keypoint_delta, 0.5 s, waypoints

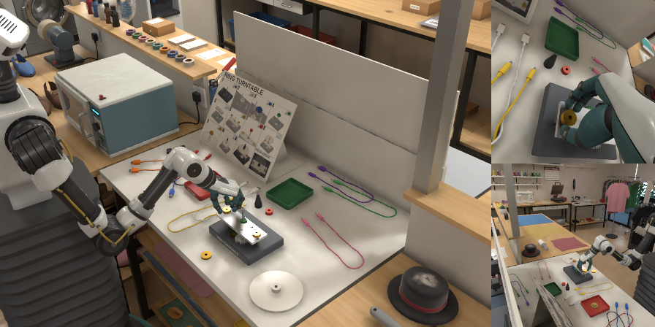R -103 1007 1281, 0 100 -1, 93 1 36, 28, tips 15 25 124, 24 68 125, 6 68 125, -10 40 61, -22 40 54. Camera 1955, -2 55 83, 100 5 0

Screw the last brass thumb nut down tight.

R499500499537500476461499527t500500500i500500500m501501500r500500503l500500505
